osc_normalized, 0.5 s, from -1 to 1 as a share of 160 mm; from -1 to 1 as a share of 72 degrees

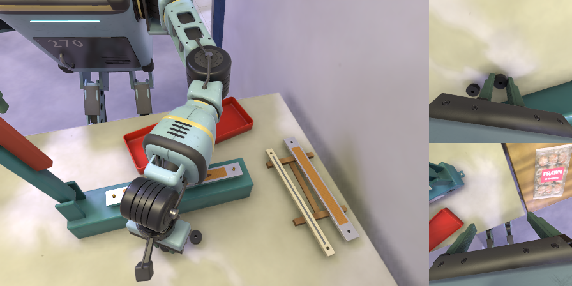R 464 -115 242, 0 0 -100, 0 -100 0, 110. L 682 244 22, 0 1 -100, -42 -91 -1, 26. Base. Camera 874 311 636, -60 8 -79, 8 100 4

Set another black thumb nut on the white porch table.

[0.000, 0.000, 0.000, 0.000, 0.000, 0.000, -1.00, -0.001, -0.002, -0.045, 0.000, 0.002, -0.078, 1.00, 0.000, 0.000, 0.000]
